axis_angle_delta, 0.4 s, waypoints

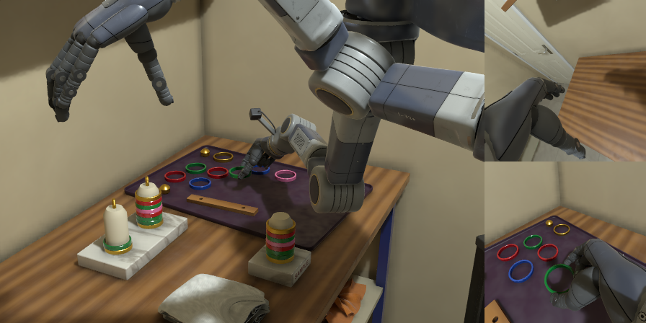R 133 -765 59, 57 -23 -79, -36 -93 0, 37, tips 15 10 125, 15 79 126, 6 45 66, -10 42 58, -21 41 53. L 513 -39 508, 0 0 -100, -100 0 0, 96, tips 15 12 123, 21 -106 124, 4 -106 125, -13 -107 122, -28 -104 102. Base. Camera 571 643 721, -27 -88 -40, -95 30 -1

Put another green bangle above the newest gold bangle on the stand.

right position: 8.1 11.4 5.7; rotation: 0.21 0.10 0.97 1.7; gripper: 2.3; thumb: -0.1 0.7 0.0; index: 0.1 -0.7 0.0; middle: 0.0 0.0 0.0; ring: 0.0 -0.1 0.0; little: 0.0 0.0 0.0
left position: 0.0 0.1 0.0; rotation: -0.97 0.25 -0.04 0.1
base: 0.0 0.0 0.0
